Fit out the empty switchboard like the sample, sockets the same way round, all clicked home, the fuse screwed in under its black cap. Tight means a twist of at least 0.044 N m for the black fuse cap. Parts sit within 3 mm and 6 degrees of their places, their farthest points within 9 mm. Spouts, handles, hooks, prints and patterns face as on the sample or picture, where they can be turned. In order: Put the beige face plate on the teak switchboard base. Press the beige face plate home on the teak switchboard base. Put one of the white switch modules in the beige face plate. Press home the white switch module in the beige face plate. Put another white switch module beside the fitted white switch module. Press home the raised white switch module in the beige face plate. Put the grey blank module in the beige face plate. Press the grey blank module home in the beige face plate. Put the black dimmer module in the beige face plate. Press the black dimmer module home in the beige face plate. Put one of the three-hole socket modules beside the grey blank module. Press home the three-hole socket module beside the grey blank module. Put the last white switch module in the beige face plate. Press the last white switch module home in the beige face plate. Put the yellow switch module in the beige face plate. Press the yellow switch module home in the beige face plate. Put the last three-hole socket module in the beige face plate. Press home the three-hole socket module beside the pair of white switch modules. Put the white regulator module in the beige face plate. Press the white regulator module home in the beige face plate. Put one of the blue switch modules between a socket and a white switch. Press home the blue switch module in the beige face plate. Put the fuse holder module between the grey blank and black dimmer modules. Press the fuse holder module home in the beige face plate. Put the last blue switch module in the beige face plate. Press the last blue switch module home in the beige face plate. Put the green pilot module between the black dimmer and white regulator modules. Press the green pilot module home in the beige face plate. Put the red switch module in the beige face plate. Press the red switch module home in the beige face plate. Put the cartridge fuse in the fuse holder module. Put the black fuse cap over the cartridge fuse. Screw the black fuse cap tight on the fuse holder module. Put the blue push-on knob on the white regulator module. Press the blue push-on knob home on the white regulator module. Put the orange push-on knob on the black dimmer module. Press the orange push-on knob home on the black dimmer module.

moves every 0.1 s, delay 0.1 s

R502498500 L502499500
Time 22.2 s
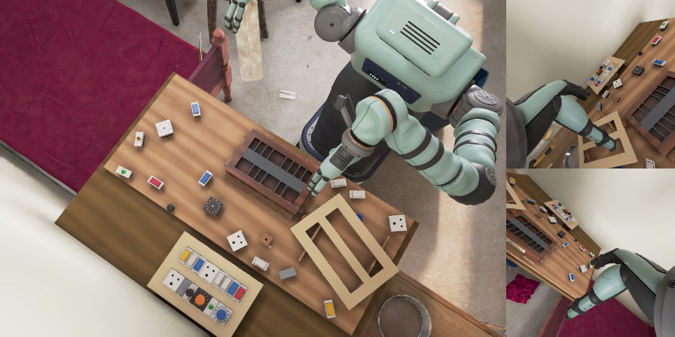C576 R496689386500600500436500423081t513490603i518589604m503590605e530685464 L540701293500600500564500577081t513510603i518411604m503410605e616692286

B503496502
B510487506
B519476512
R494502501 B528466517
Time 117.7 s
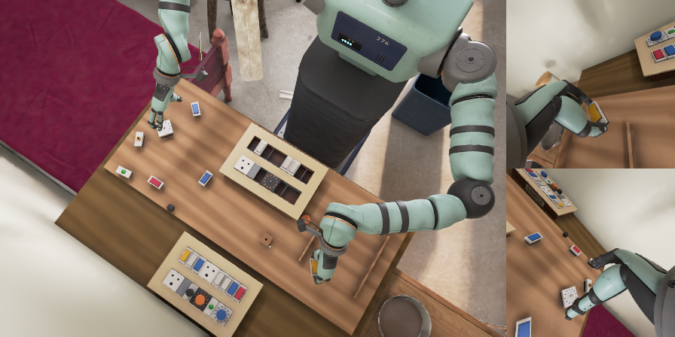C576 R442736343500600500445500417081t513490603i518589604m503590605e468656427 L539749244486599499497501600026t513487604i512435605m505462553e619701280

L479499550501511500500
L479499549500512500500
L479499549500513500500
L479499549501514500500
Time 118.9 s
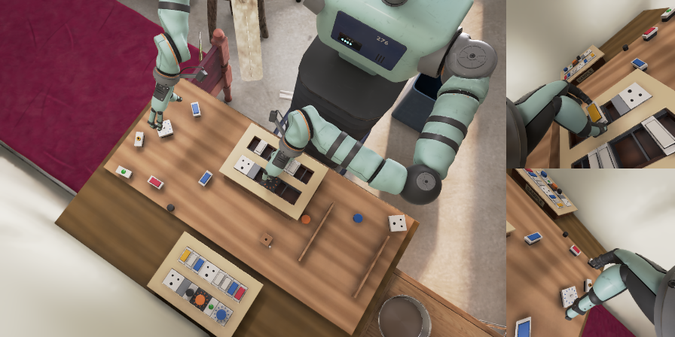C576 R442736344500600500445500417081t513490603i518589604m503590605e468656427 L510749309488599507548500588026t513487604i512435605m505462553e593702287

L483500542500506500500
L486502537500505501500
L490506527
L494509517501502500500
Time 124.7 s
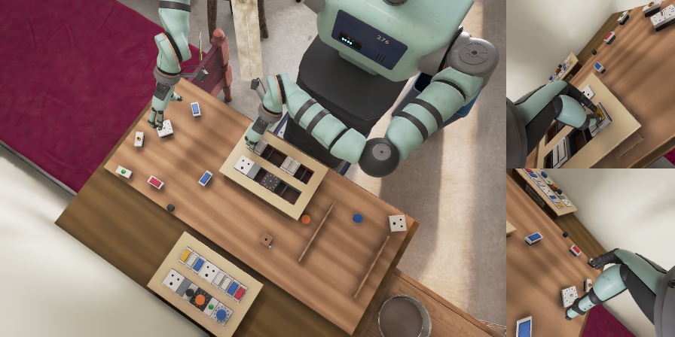C576 R443736344500600500445500417081t513490603i518589604m503590605e468656427 L501757331500600500555500584001t513470604i513450606m505463563e572703303

L501512500
Lt500501500
L501513500500500499500t500502500
hold
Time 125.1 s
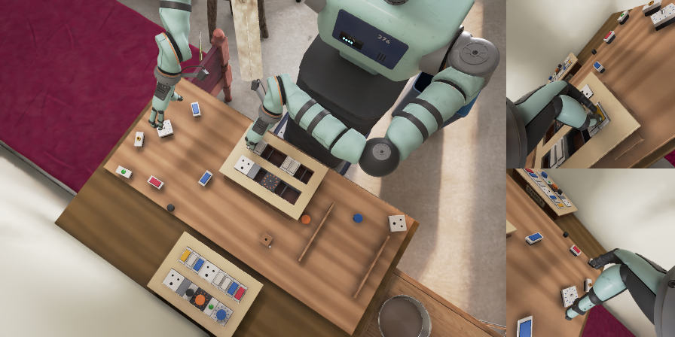C576 R443736344500600500445500417081t513490603i518589604m503590605e468656426 L501757331499600500555501584001t513471604i513451605m505463563e572704303

hold
L503500500500500499500t499505501i499494501
L505490499500501500500t500512501i499486501
L511487495500502501500t500516500i499479499
L521490491500503501500t500516500i500482499
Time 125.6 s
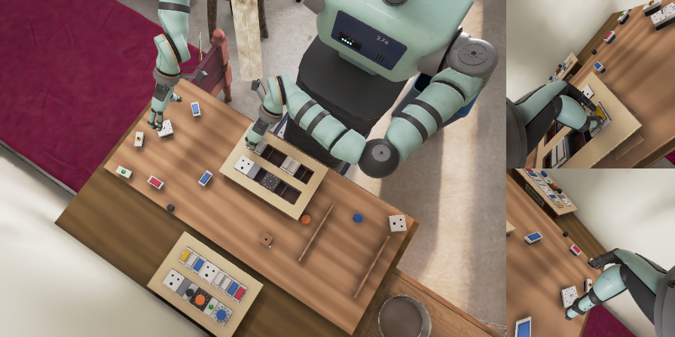C576 R442736343500600500445500417081t513490603i518589604m503590605e468656426 L501756330499600500555501583009t512476605i513445606m505463563e572703302

L531494486500504500500t500514500i500487500
L538497481500505499500
L542499476500507499500i500498500
L545500474500509499500
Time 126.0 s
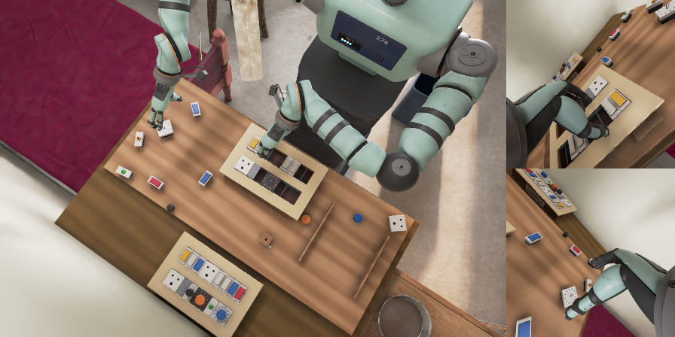C576 R443736344500600500445500417081t513490603i518589604m503590605e468656427 L513753324498600500560501580036t512494605i512426605m505463563e583701292

L547499474500511500500
L548499474500512499500
L548499474500513499500
L548499474500515499500
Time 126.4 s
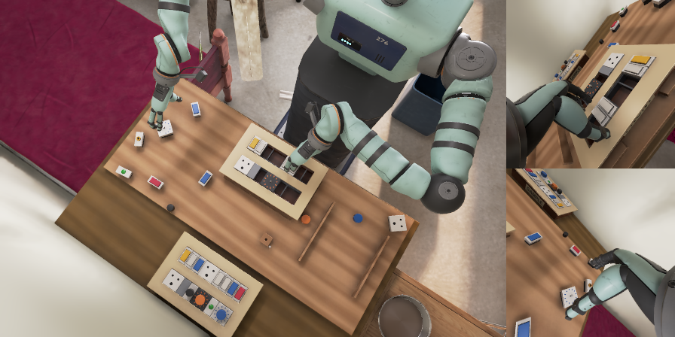C576 R442736343500600500445500417081t513490603i518589604m503590605e468656427 L533754312498600500572501569038t513496605i513426605m505463563e609702281

L548499474499516499500
L547499474500517500500
L547499474500518499500
L547499474500517499500
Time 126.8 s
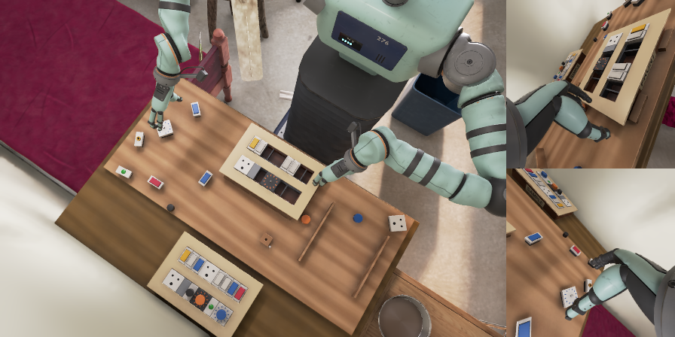C576 R442736343500600500445500417081t513490603i518589604m503590605e468656427 L554754301499600500587501550038t513496605i513426605m505463563e642700281

L546500475500515499500
L546499475500514500500
L546499475500513500500
L546499474500512500500
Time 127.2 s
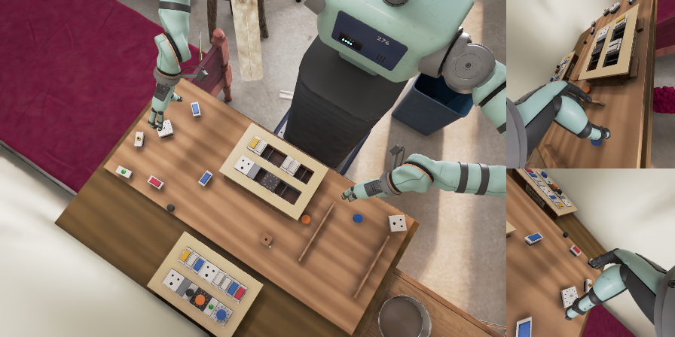C576 R443736343500600500445500417081t513490603i518589604m503590605e468656427 L574754289499600500596500528038t513496605i513426605m505463563e668689292

L546500474500510499500
L544501475499508499500
L537506480499507500500
L530510484500506500500
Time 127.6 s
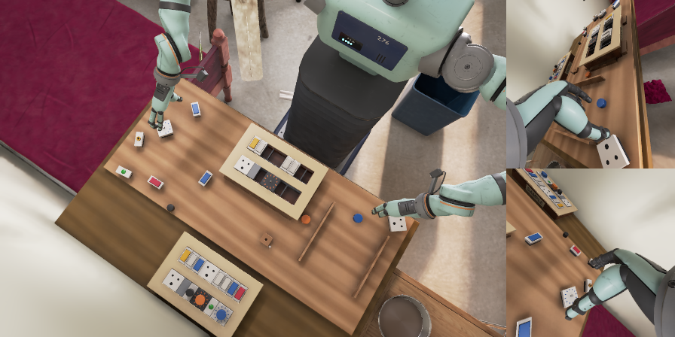C576 R443736343500600500445500417081t513490603i518589604m503590605e468656427 L594754278500600500599500513038t513496605i513426605m505463563e679680303

L521513489500504499500
L513514494
L506510498
L502505501500501500500
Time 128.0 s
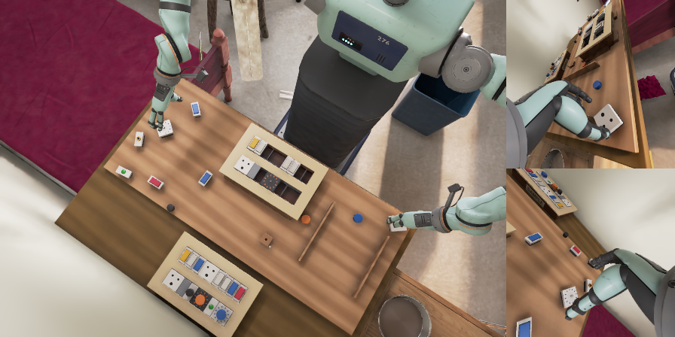C576 R443736343500600500445500417081t513490603i518589604m503590605e468656427 L604760272500600500600500508038t513496605i513426605m505463563e681680305

L500501502
hold
hold
hold
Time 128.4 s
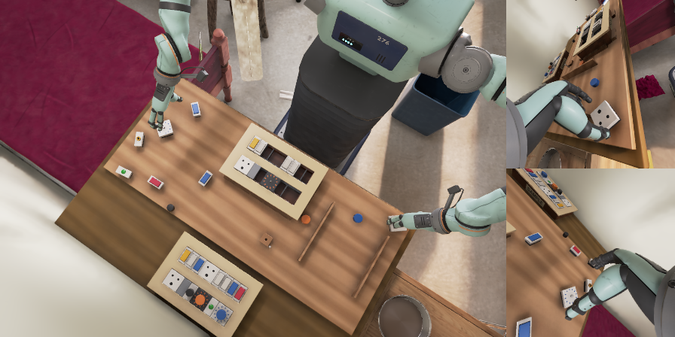C576 R443736343500600500445500417081t513490603i518589604m503590605e468656427 L604762272500600500600500507038t513496605i513426605m505463563e681681305

L500503501
L500507501
L500509501
L500509501t500499500i500503500
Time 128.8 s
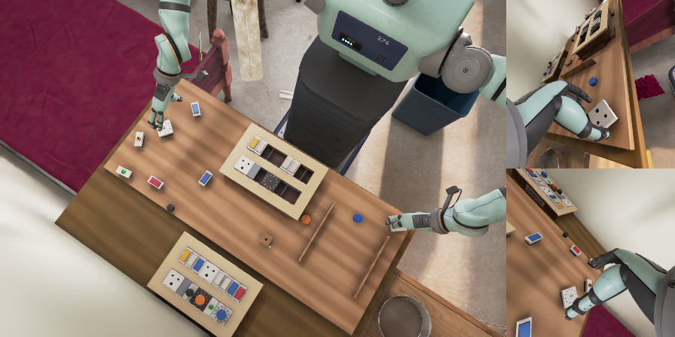C576 R443736343500600500445500417081t513490603i518589604m503590605e468656427 L604764272500600500600500507038t513496605i513426605m505463563e681682304

L500506500t500497500i500506500
L500504500t500496500
L501502501i500505500
L501500502t500497500i500505500
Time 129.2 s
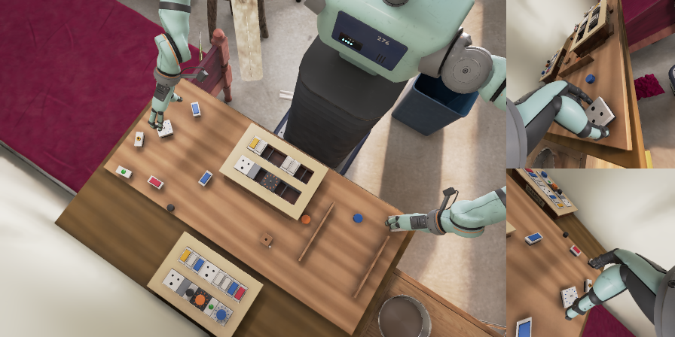C576 R443736343500600500445500417081t513490603i518589604m503590605e468656427 L604768272500600500600500507033t513493605i513432605m505463563e680684303

Lt500497500i500505500
L500499501t500497500i500505500
Lt500501500i500501500
Lt500496500i500504500m500500499
Lt501490499i501508499m500500497
L500497501t501487499i502511498
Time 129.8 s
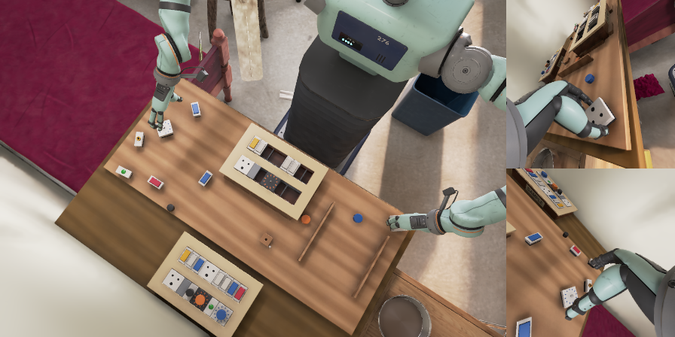C576 R443736343500600500445500417081t513490603i518589604m503590605e468656427 L604768272500600500600500507029t513491605i512436605m505463562e680684303

L500492501m500500497
L500485502t500486498i501513497m500500497
L495474503499499500500
L487464505499498500500t501486498m500500497
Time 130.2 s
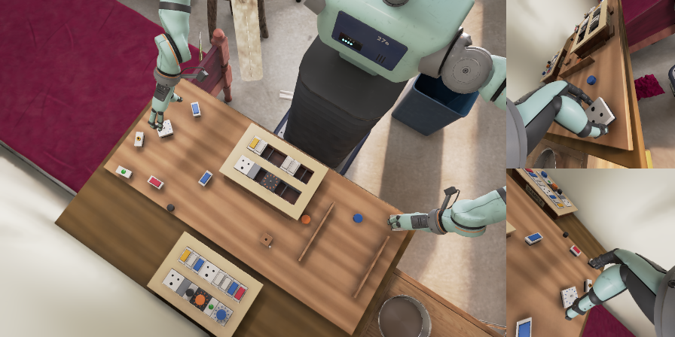C576 R443736343500600500445500417081t513490603i518589604m503590605e468656427 L604765272500600500600500507027t513490605i513437605m506463558e680683304

L475466510500496500500
L464474514501493500500
L456486517501491500500m500500498e483508480
L451494519500489500500e474512473
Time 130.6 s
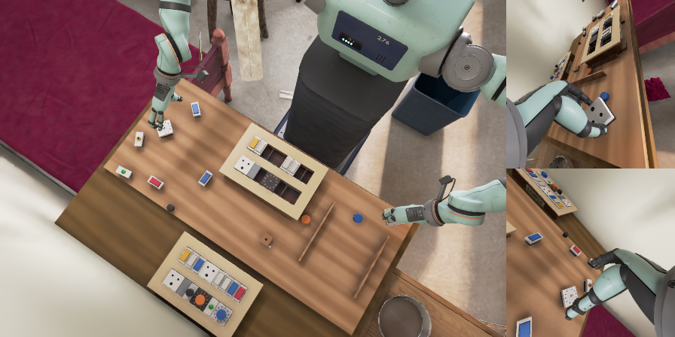C576 R443736344500600500445500417081t513490603i518589604m503590605e468656427 L594752276500600500599500513026t513489605i512437605m506463556e679680303

L450497521500486500500
L451498523500483501500i502513498m500499498
L452498524500482501500
L453498525500481501500
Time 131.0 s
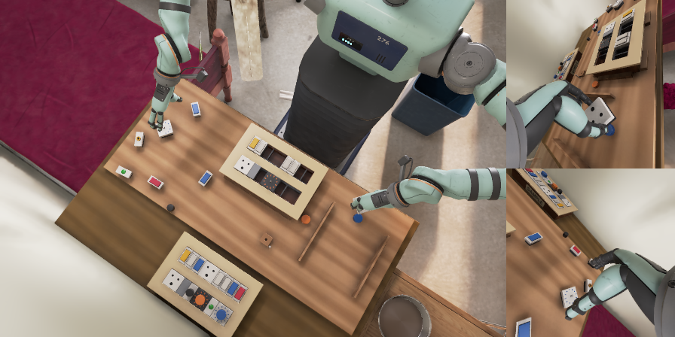C576 R443736343500600500445500417081t513490603i518589604m503590605e468656427 L572751284501600500595499533027t513489605i512437605m506463554e665687291

L454498525500480501500
L454498526500480501500
L455498528500481501500
L456498529499482501500
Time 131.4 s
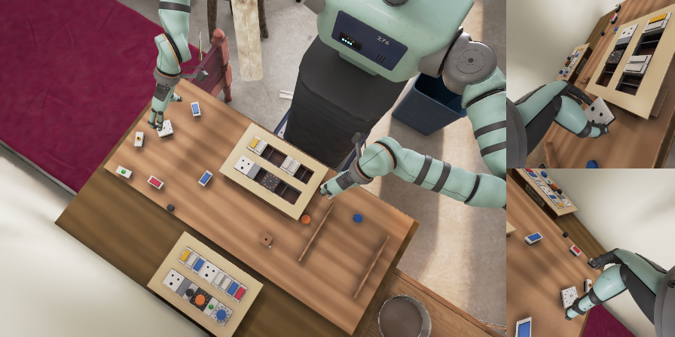C576 R443736343500600500445500417081t513490603i518589604m503590605e468656427 L551750295501600500581499558027t513489604i513437605m506462553e639695280

L457499530499484500500e426498504
L458498531500486500500
L461499531500488501500
L464500530500490501500
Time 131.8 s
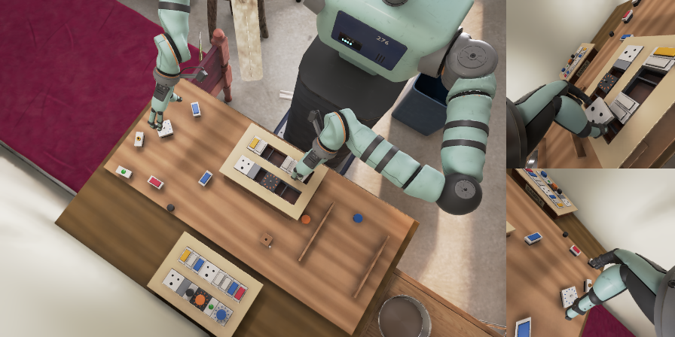C576 R442736343500600500445500417081t513490603i518589604m503590605e468656427 L531750308501600500565500576027t513489604i513437605m506462553e606695282

L473503524500493501500
L482505516500496501500
L491505508
L498503503
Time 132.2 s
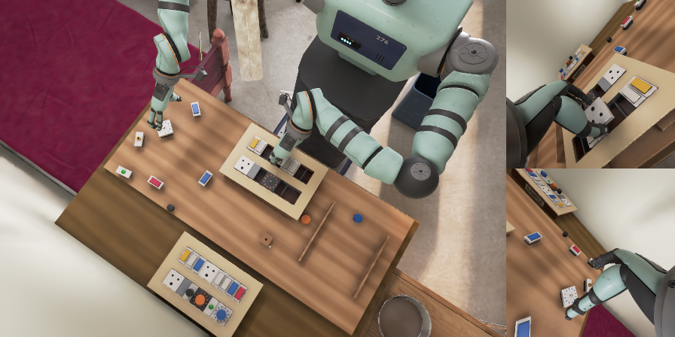C576 R442736344500600500445500417081t513490603i518589604m503590605e468656427 L518752318500600499555500583027t513489604i513437605m506462553e587695290

L502501501
hold
hold
hold
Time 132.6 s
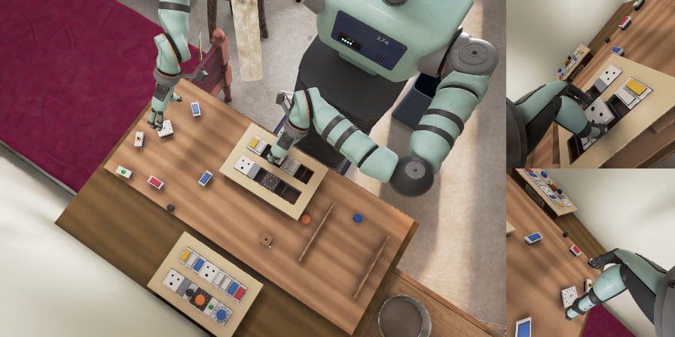C576 R442736343500600500445500417081t513490603i518589604m503590605e468656427 L517754319500600500555501583027t513489604i513437605m506462553e586696290

hold
hold
hold
L502499499
L502499500500499500500
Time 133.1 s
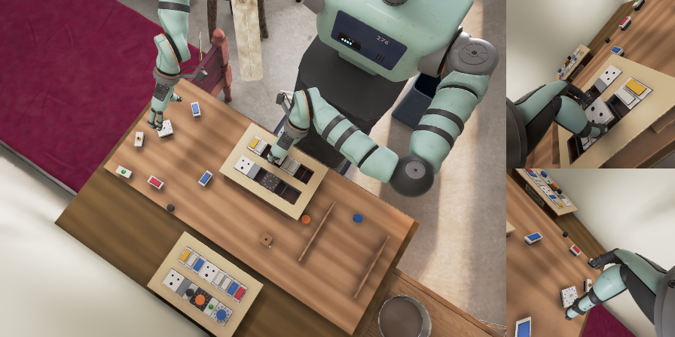C576 R442736344500600500445500417081t513490603i518589604m503590605e468656427 L517754319500600500555500583027t513489604i513437605m506462553e586696290

hold
L501498500500500500500
hold
L501499499500499500500
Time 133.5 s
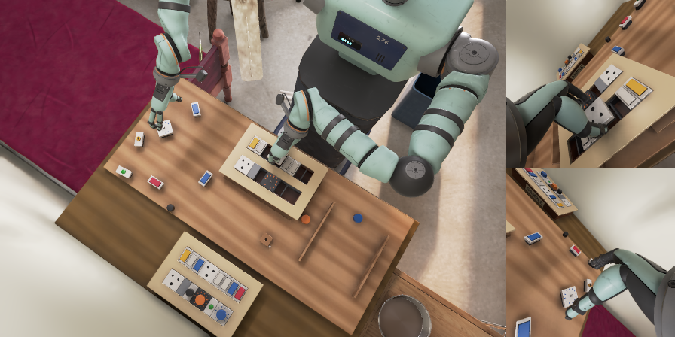C576 R442736344500600500445500417081t513490603i518589604m503590605e468656427 L517754319500600500555500584027t513489604i513437605m506462553e586696290

L501500499
L501501500500499500500
L501503500
L502504500
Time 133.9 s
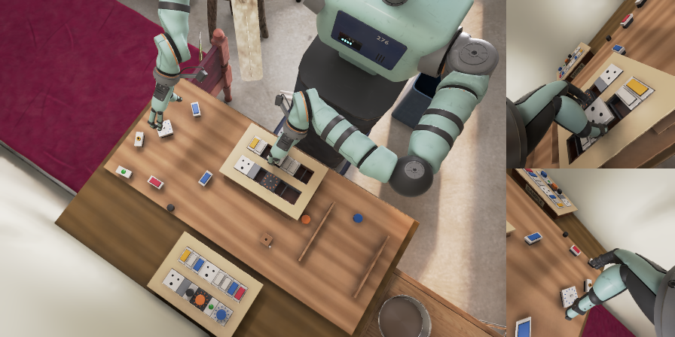C576 R442736344500600500445500417081t513490603i518589604m503590605e468656427 L517755318500600500554500584027t513489604i513437605m506462553e586696291

L502504500
L502503501
L501503501
hold
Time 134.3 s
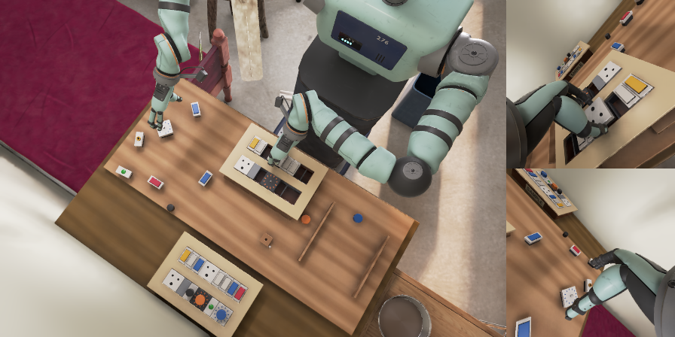C576 R442736344500600500445500417081t513490603i518589604m503590605e468656427 L517757318500600500554500584027t513489604i513437605m506462553e586698291

hold
hold
L502500501
L502502501t501490499i500510498
L501502501t500497500i500503500
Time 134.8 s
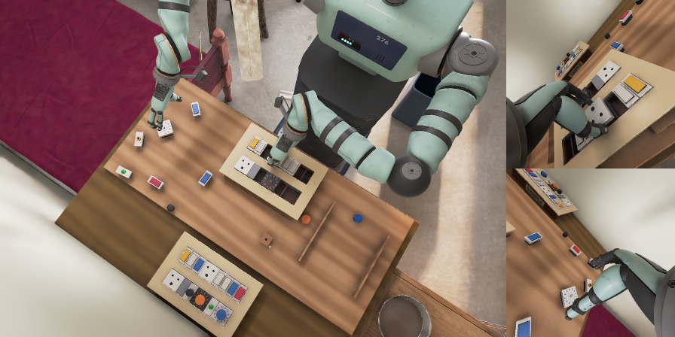C576 R442736344500600500445500417081t513490603i518589604m503590605e468656427 L517758318500600500554500584027t513489604i513437605m506462553e586698291

Lt500501500i500499500
Lt500501500i501499500
Lt500502500i500499500
Lt500502500i500498500
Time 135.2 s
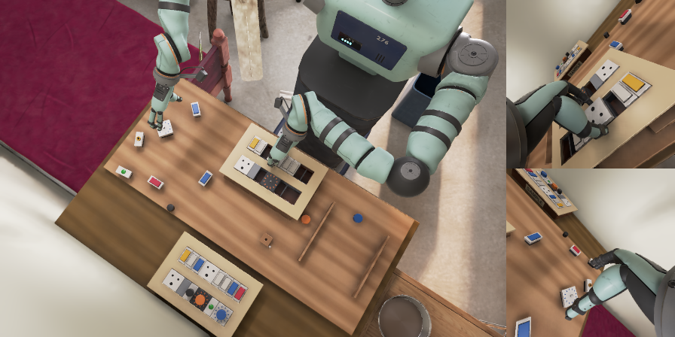C576 R442736344500600500445500417081t513490603i518589604m503590605e468656427 L517759319500600500554500584029t513491605i513435606m506462553e586699291

Lt500505500i500493500m500500501
Li500492500m500501505
L502497500t500502500m500502506
L502493501i500498500m500501506
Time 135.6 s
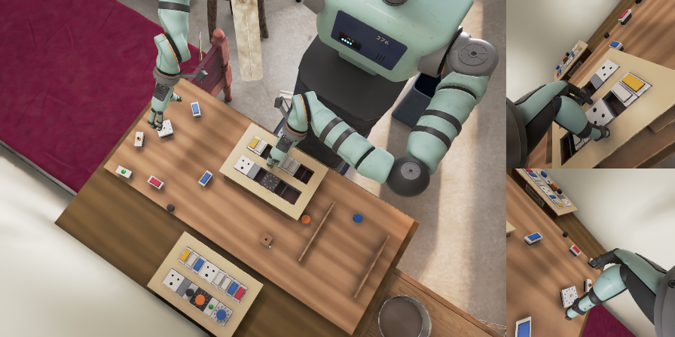C576 R442736344500600500445500417081t513490603i518589604m503590605e468656427 L517759319500600500554500584036t513495605i513429606m506463554e586699291

L502489502t500497500i500502500m500500506
L502491502t500491500i500508500
L502495501t500488500i500511500
Lt500489500i500511500
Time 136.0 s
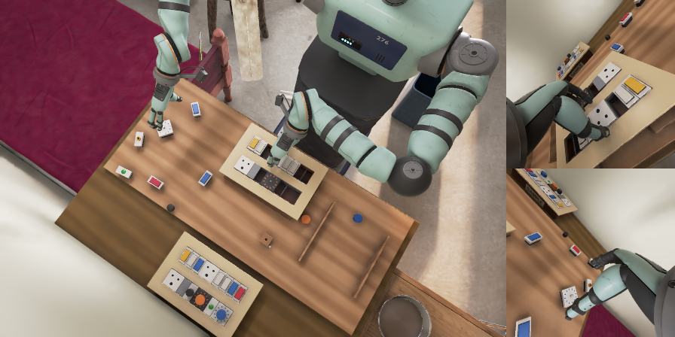C576 R442736344500600500445500417081t513490603i518589604m503590605e468656427 L517756319500600500554500584033t513492605i513430606m506464562e586697291

L501498500t500490500i500508500
Lt500497500i500506500
Lt500497500i500504500
L502499500500501500500t500498499i500505499
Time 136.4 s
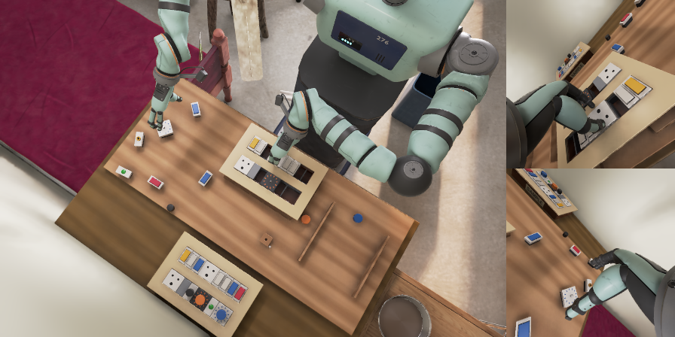C576 R442736344500600500445500417081t513490603i518589604m503590605e468656427 L517755319500600500554500584015t513480605i513441606m506464563e586696291

Lt501493498i501508498m500500498
Lt500499500i500501500m499500500
L501498501500501501500t500500501i500497501
L501500501m500500501
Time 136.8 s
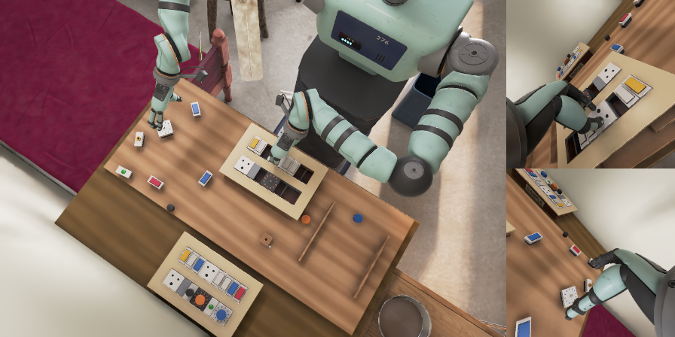C576 R442736344500600500445500417081t513490603i518589604m503590605e468656427 L518755319500600500554500584008t513476604i513448605m505464562e586697291

L501502500500500500500
L501504500
L502506501
L502507501
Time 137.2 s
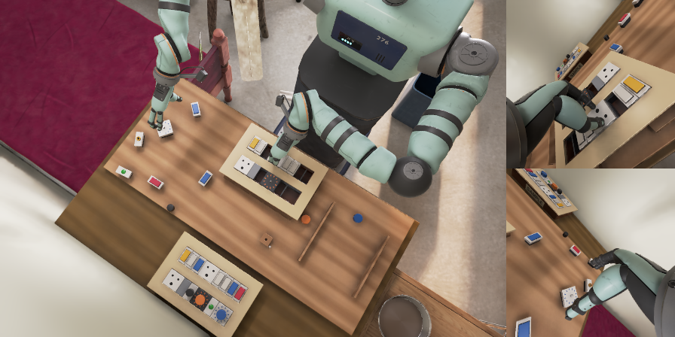C576 R442736344500600500445500417081t513490603i518589604m503590605e468656427 L517757319500600500555500584011t513477605i513444606m505463563e586698291

L502507500
L502510500
L501513500i499501500
L501514500
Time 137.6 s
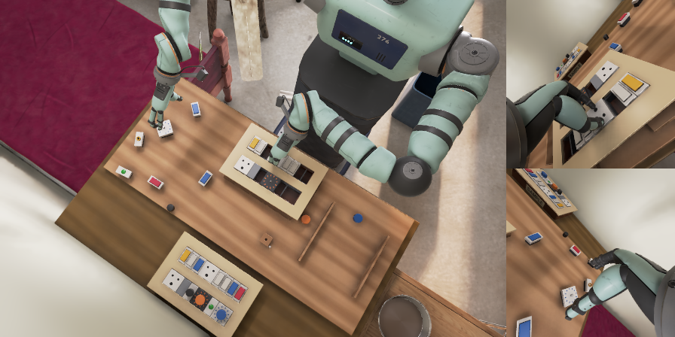C576 R443736344500600500445500417081t513490603i518589604m503590605e468655426 L517758319499600499555501584011t513477605i513443606m505463563e586699291

Lt500501500
L502514499
Li500501499
L502512500t500503500i500497499
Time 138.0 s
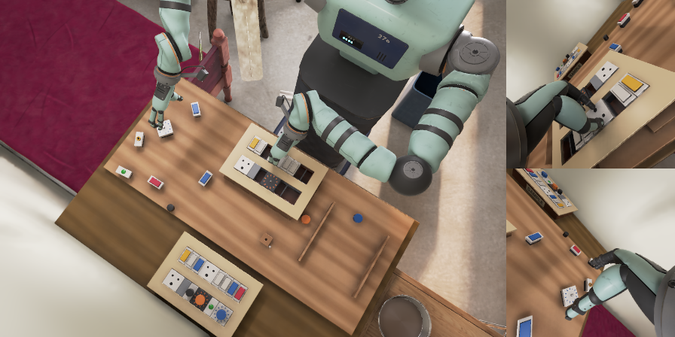C576 R443736344500600500445500417081t513490603i518589604m503590605e468656426 L517758319499600499555501584011t512478604i512444605m505463563e586699291

L502500500500500499500t501510500i500491500
L502485500499500500500t501518500i500484500
L504468498499500501500t501521500i501480500
L509459495t500510500i500490500
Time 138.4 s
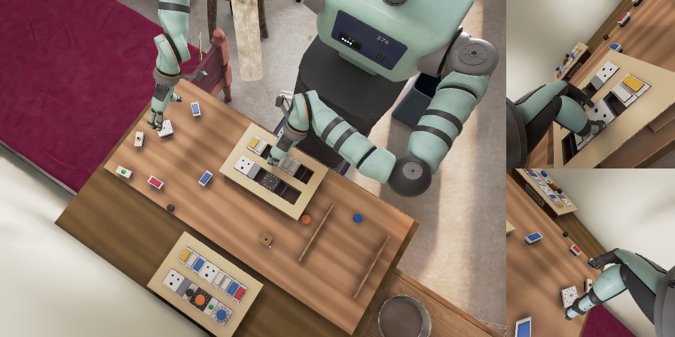C576 R442736343500600500445500417081t513490603i518589604m503590605e468656426 L517756319500600500555501584024t513486604i512435605m505463563e586697290

L516459488t499502500i500498500
L523464480t500498500
L530476471t500498500i500502500e540492484
L534488465
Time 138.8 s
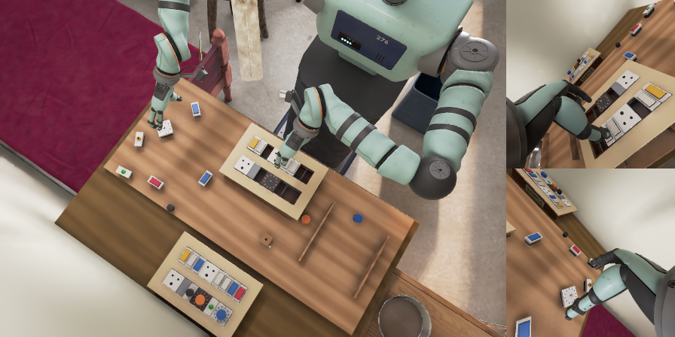C576 R442736344500600500445500417081t513490603i518589604m503590605e468656427 L523739313499600499555501584038t513495604i513426605m505463563e595685286

L537496462
L538499462
L538499463
L538499463
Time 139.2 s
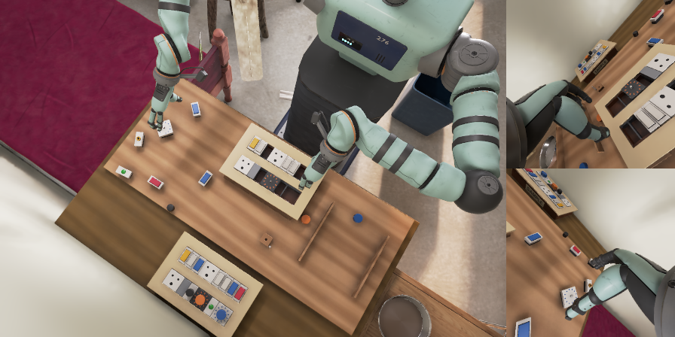C576 R442736343500600500445500417081t513490603i518589604m503590605e468656427 L539737297499600500555501583037t513494604i513427605m505463563e618687280

L538499463500500499500
L537499462
L537499462
L538499462
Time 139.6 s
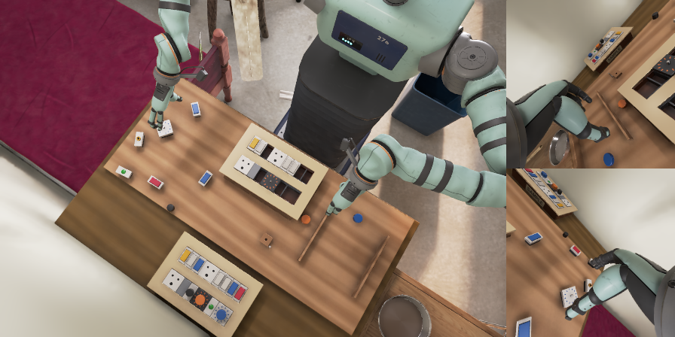C576 R442736344500600500445500417081t513490603i518589604m503590605e468656427 L555736280499600500555501583037t513494604i513427605m505463563e641688281

L538499462
L537499463
L537499463
L535498464
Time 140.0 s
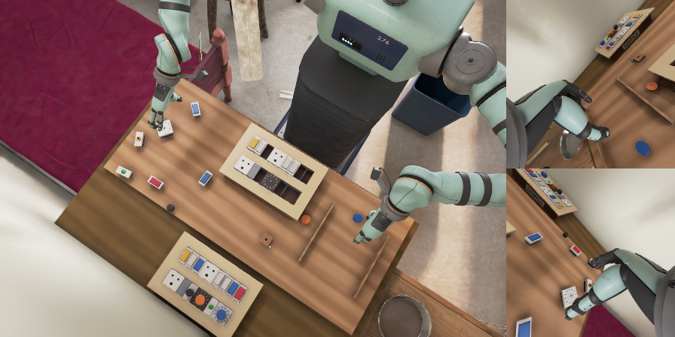C576 R443736343500600500445500417081t513490603i518589604m503590605e468656427 L571737263499600500555500583037t513494604i513427605m505463563e659686288

L531498469
L526499475
L518499483
L511499490
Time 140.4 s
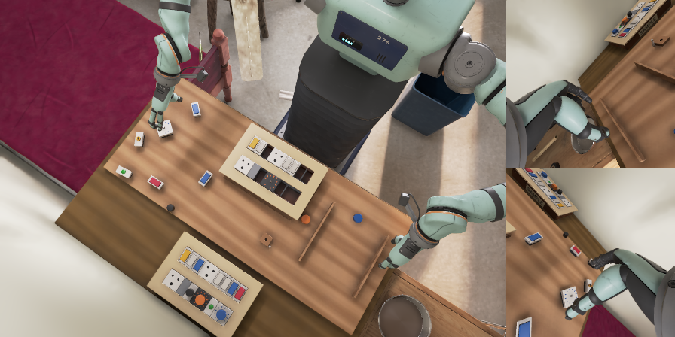C576 R443736343500600500445500417081t513490603i518589604m503590605e468656427 L585737249499600500555500583037t513494604i513427605m505463563e668684293

L505499496
hold
hold
hold
L500498501500501500500
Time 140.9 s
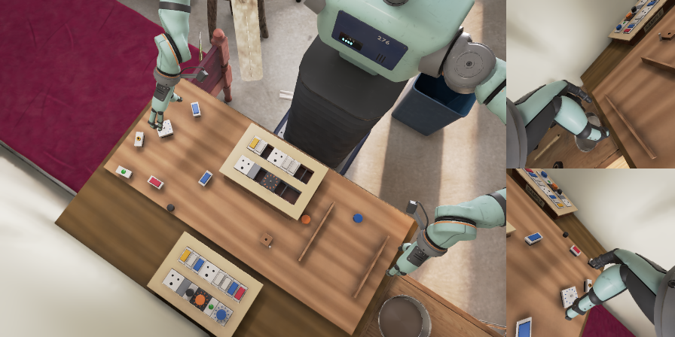C576 R443736343500600500445500417081t513490603i518589604m503590605e468656427 L588737246499600500555501583037t513494604i513427605m505463563e670684294

R500498502500501500500
R496496504500502501500
R489492510499504502500
R482488516499507502500
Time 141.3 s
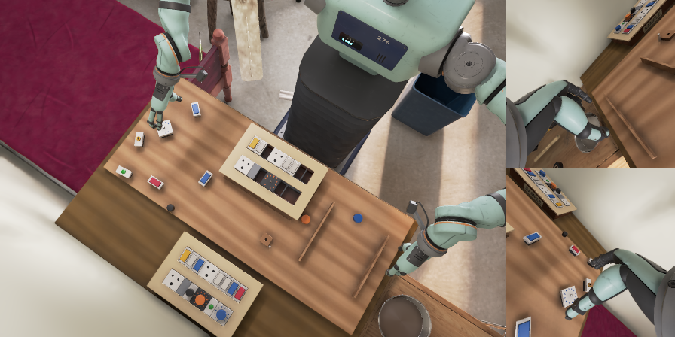C576 R442735344499600500444500417081t513490603i518589604m503590605e468655427 L588736246499600500556500583037t513494604i513427605m505463563e669684294

R476485522499510503500e502498516
R471483529499513503500e504497519
R469483534498515503500e503500524
R468486538497517502500e502505527
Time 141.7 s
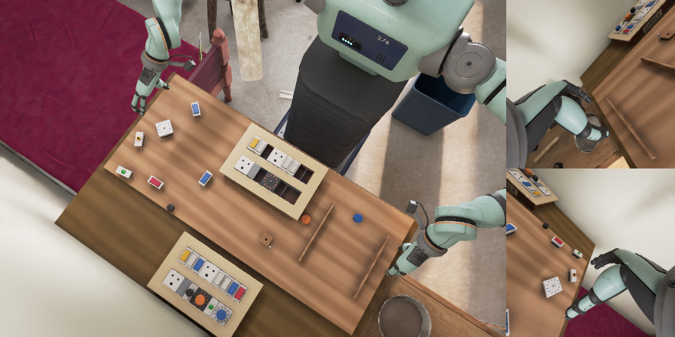C576 R431730353496600498432496427081t513490603i518589604m503590605e469655436 L588736246499600500556500583037t513494604i513427605m505463563e669684294

R469490540497518501500e501509528
R473496540497519499500e499515527
R478503537497519497500e497519525
R484512530497518496500e494524520 L501499501
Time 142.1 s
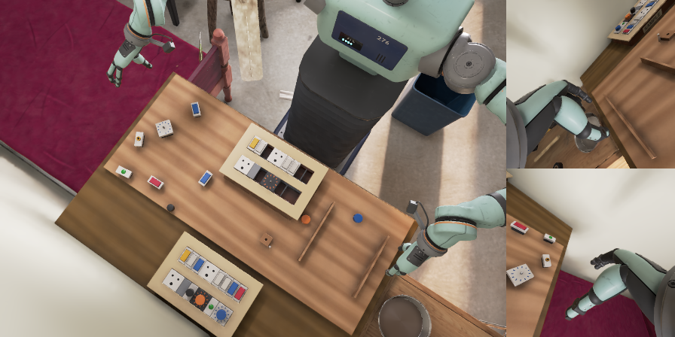C576 R418726369495600494415492447081t513490603i518589604m503590605e469660449 L588736246499600500556501583037t513494604i513427605m505463563e669684294

R491519521497515495500e491530515
R498525510498512493500
R505527497499510493500e485537501
R510527486500507494500e484534492
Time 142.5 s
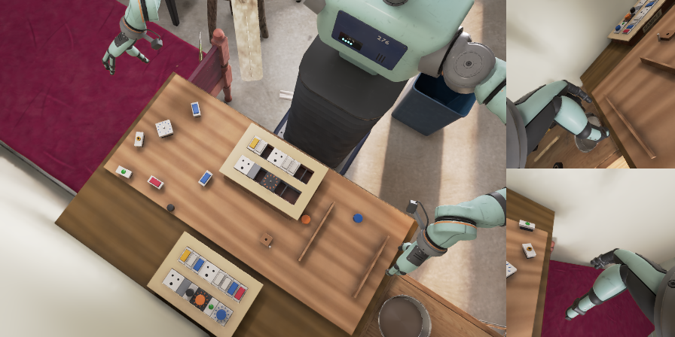C576 R413734378502599490405499468081t513490603i518589604m503590605e465673456 L588737246500600500556501583037t513494604i513427605m505463563e669684294

R515524475501503495500e483530482
R518520469502501496500e484524476
R520514465502499498500e485520470
R520508464503497501500e487513468 Le498500499
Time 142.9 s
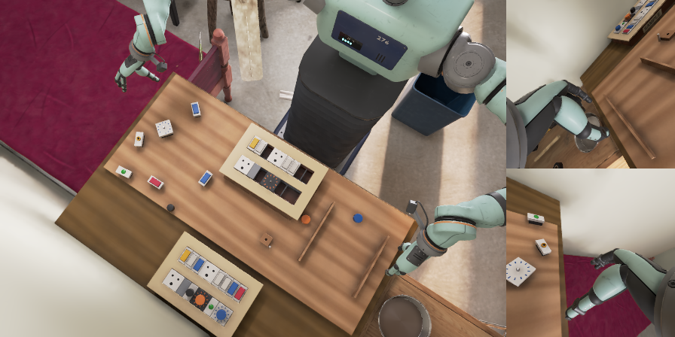C576 R419746368510599491403507475081t513490603i518589604m503590605e458685449 L588736246500600500556500583037t513494604i513427605m505463563e669684294

R520503467503497503500e489506467
R518498470503497504500e492503469
R516495473503496504500e494502471
R513494478503496504500e496499475
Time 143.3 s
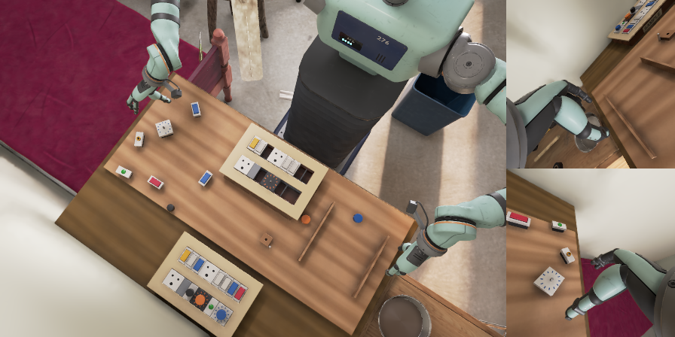C576 R427748353507600496404505471081t513490603i518589604m503590605e454689435 L588737246500600500556500583037t513494604i513427605m505463563e670684294

R510494484502497504500e498495482
R507495490501498503500e499496486
R504496495500499502500
hold
